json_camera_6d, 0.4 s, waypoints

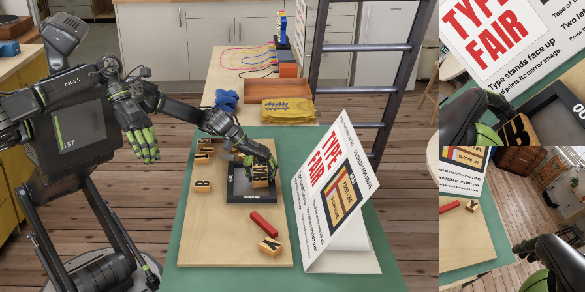R -201 8 1193, 3 88 47, 65 34 -68, 96, tips 15 -12 123, 21 106 124, 4 106 125, -13 107 122, -28 104 102. L 131 100 1459, 11 88 46, -99 8 9, 45, tips 15 -17 124, 24 -77 125, 7 -77 125, -10 -43 56, -22 -42 51. Base. Camera 828, -3 -88 -47
{"right": {"position": [-0.201, 0.008, 1.193], "rotation": [0.757, -0.328, 0.565, 0.653, 0.341, -0.677], "gripper": 0.096, "thumb": [0.015, -0.012, 0.123], "index": [0.021, 0.106, 0.124], "middle": [0.004, 0.106, 0.125], "ring": [-0.013, 0.107, 0.122], "little": [-0.028, 0.104, 0.102]}, "left": {"position": [0.131, 0.100, 1.459], "rotation": [-0.045, 0.471, -0.881, -0.993, 0.076, 0.091], "gripper": 0.045, "thumb": [0.015, -0.017, 0.124], "index": [0.024, -0.077, 0.125], "middle": [0.007, -0.077, 0.125], "ring": [-0.010, -0.043, 0.056], "little": [-0.022, -0.042, 0.051]}, "base": [0.000, 0.000, 0.000]}

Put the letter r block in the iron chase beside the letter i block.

{"right": {"position": [-0.201, 0.007, 1.194], "rotation": [0.757, -0.328, 0.565, 0.653, 0.340, -0.677], "gripper": 0.096, "thumb": [0.015, -0.012, 0.123], "index": [0.021, 0.106, 0.124], "middle": [0.004, 0.106, 0.125], "ring": [-0.013, 0.107, 0.122], "little": [-0.028, 0.104, 0.102]}, "left": {"position": [0.133, 0.101, 1.462], "rotation": [-0.044, 0.472, -0.880, -0.993, 0.073, 0.088], "gripper": 0.044, "thumb": [0.016, -0.016, 0.124], "index": [0.024, -0.078, 0.125], "middle": [0.007, -0.077, 0.125], "ring": [-0.010, -0.043, 0.055], "little": [-0.021, -0.042, 0.051]}, "base": [0.000, 0.000, 0.000]}
